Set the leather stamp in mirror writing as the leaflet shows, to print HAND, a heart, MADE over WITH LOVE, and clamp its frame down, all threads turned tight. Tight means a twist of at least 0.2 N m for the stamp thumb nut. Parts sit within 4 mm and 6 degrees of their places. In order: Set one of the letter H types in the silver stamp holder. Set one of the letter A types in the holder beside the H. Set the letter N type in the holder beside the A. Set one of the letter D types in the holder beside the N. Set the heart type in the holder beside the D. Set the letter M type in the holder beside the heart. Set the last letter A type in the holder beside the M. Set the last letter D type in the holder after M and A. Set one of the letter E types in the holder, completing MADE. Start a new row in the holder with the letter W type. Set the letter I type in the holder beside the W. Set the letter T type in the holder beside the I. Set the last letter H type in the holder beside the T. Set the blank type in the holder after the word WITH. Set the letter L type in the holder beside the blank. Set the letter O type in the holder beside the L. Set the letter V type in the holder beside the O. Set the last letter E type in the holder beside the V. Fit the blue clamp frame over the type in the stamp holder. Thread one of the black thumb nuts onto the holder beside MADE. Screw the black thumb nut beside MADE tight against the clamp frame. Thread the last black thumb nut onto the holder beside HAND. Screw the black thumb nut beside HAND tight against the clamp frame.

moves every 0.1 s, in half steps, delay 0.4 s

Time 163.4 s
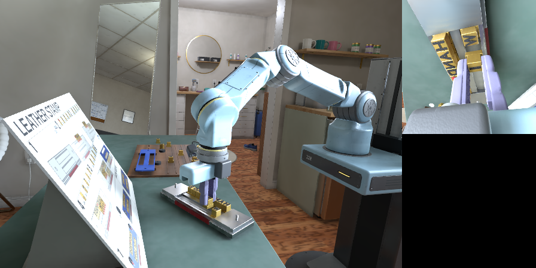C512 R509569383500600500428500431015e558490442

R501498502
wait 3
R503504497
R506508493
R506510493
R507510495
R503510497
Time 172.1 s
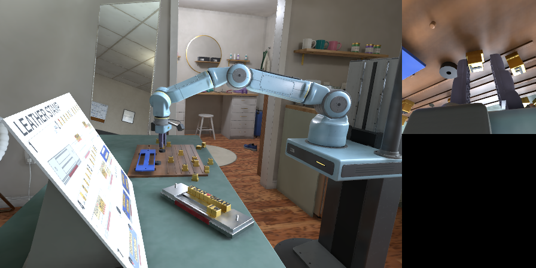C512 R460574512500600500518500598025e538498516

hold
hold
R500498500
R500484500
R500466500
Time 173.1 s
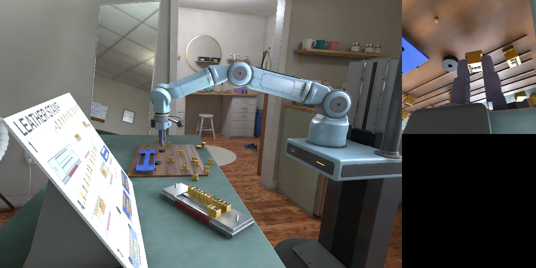C512 R460568512500600500518500598015e539494515

hold
hold
hold
hold
hold
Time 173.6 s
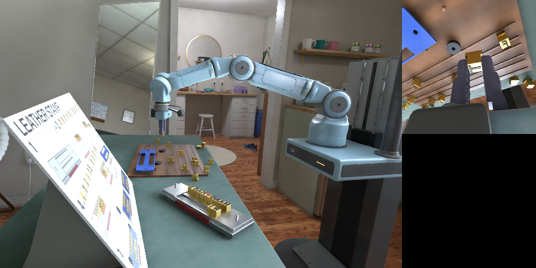C512 R460560512500600500518500598015e540490515

hold
R499500498
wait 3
B500505500
B499516500
B499531500
B500544500
B500551500
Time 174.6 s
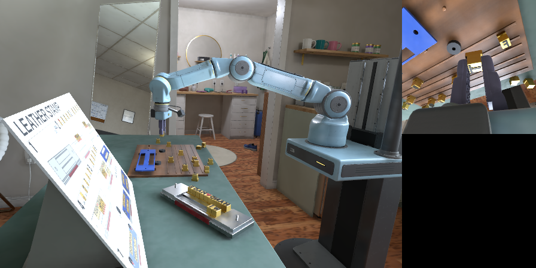C512 R460560512500600500518500598015e540490514

R502500499 B500550500
B500543500
B500529500
B500513500
hold
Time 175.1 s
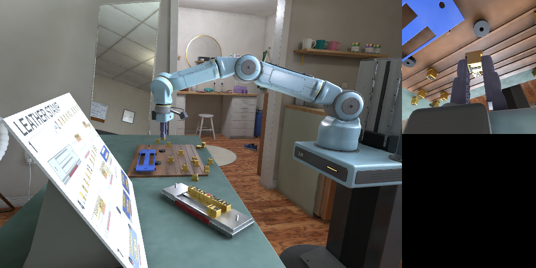C512 R466560492500600500518500598015e546490493

hold
hold
hold
hold
R505500487500490500500
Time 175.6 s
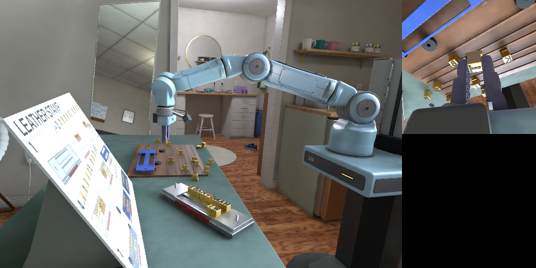C512 R468560483500600500518500598015e548490485

R512500471500478500500
R521498446500462500500
R529498425500444500500
R536498411500436500500
R537500408500432500500
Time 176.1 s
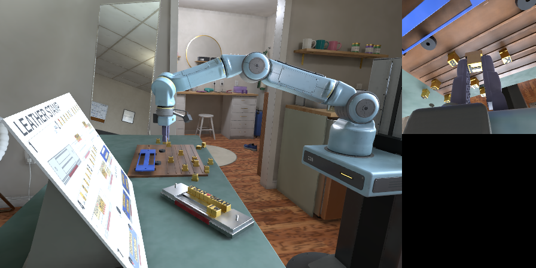C512 R469560480500600500510500599015e548488484

R537500406500430500500
R537500406499430498500
R538498406499430498500
R537498406500430500500
R537500406498432501500
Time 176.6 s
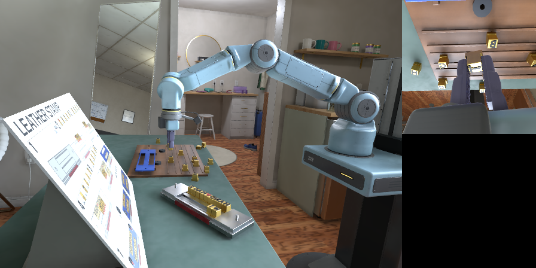C512 R478560457499600500453499588015e552479476

R537500406498430501500
R537500408500430500500
R537500406500432500500
R537500406499432498500
R537498406500430500500
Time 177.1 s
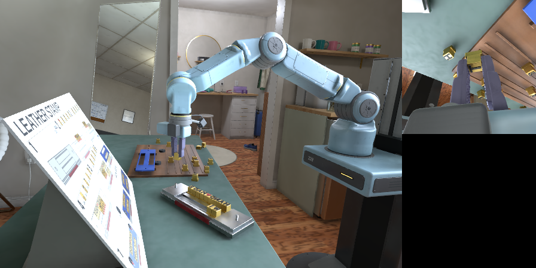C512 R488560431500600500409500541015e555476466

R537500406500430500500
R537500406500432500500
R535500409499432498500
R533506414500436500500
R527526435498452501500
